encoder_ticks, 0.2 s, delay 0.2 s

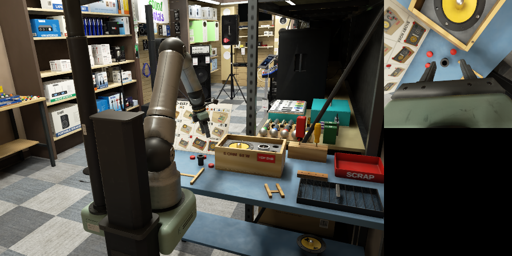R joints -10 32 -1 97 -15 45 70, 600 54 179, 14 -17 -98, -77 -64 0, 60. Torso joints 548. Base. Camera -688 -463 655, 86 40 -31, 40 -91 -4
1930,2417,2039,3156,1879,2557,2842,60,548,0,0,2048

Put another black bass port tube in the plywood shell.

1866,2501,2011,3175,1851,2462,2926,60,548,0,0,2048
